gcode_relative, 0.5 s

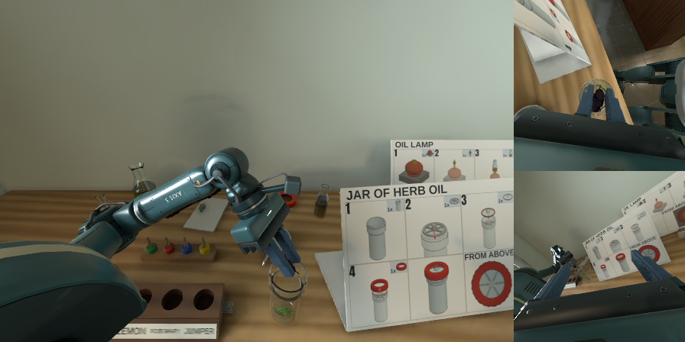R 326 -410 309, 60 80 -7, 72 -57 -39, 110. L 333 105 175, -1 -62 -79, -100 0 1, 21. Base. Head 30 30. Camera 108 45 499, 75 43 -50, 50 -87 0

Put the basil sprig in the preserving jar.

T2 G91 G1 X-0.3 Y-3.4 Z-22.7 A0.0 B0.1 C-0.1 S32.9
